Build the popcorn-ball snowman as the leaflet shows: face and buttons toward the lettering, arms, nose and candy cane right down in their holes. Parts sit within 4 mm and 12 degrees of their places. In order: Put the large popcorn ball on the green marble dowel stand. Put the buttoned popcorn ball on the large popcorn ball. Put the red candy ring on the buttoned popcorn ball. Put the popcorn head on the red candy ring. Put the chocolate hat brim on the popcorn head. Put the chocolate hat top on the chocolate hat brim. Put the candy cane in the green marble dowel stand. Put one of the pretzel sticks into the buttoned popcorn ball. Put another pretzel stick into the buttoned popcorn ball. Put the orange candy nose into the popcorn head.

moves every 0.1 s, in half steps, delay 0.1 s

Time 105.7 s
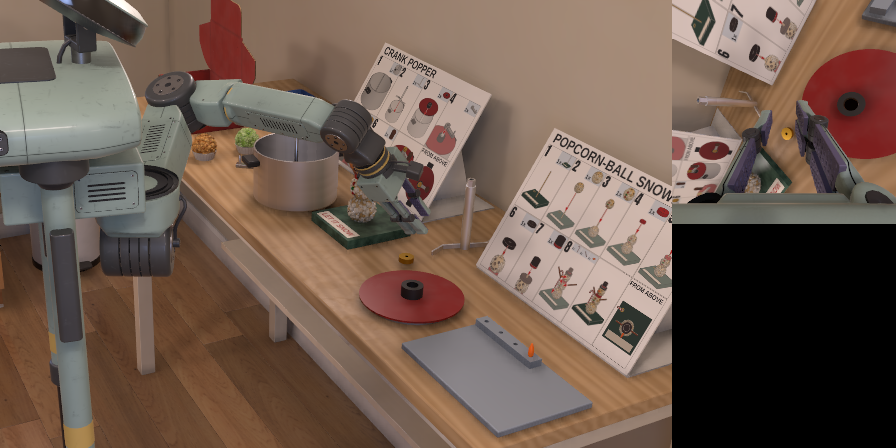C525 R546697675555580525460552425030e435657707

R560520400484522521500
R560520400486522522500
R559518402486524522500
R560520400485524524500
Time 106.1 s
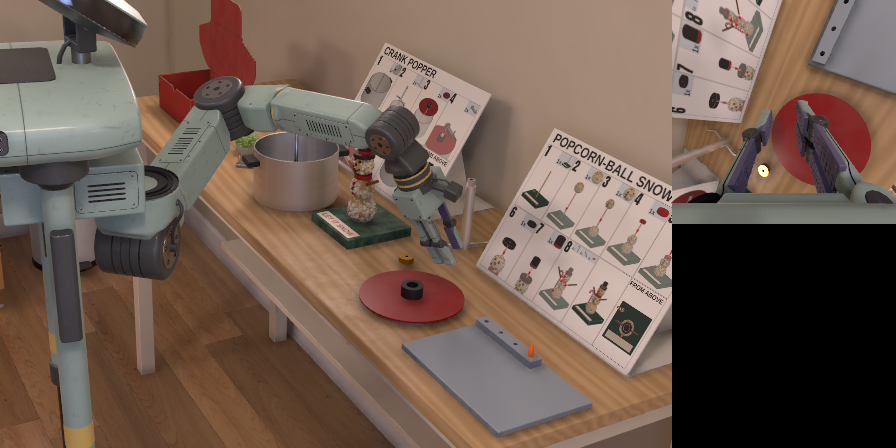C525 R558701654544589507441535427030e458657702

R558520402486524525500
R559518402489524524500
R560518400491524525500
R559518402493520522500
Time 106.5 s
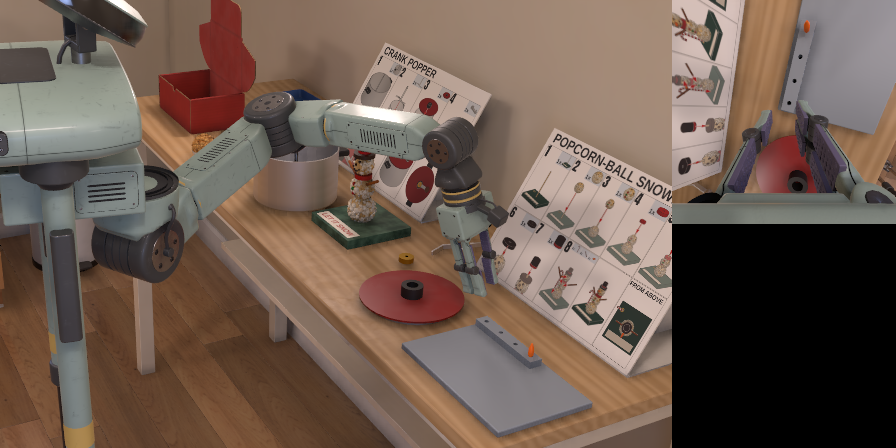C525 R571705633527596492424516437030e481660690

R557516404495516518500
R548512419496512514500
R536508440497510508500
R522504466498506503500
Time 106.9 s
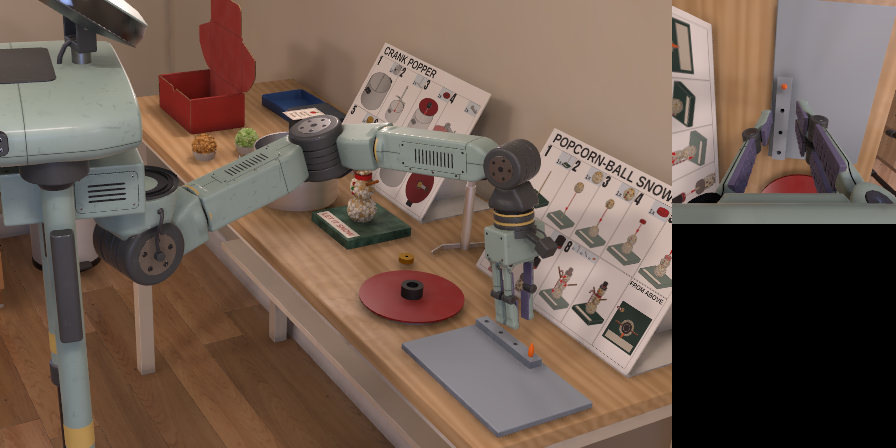C525 R582708614511598486416502446030e500664671

R509502487
R501500498
hold
hold
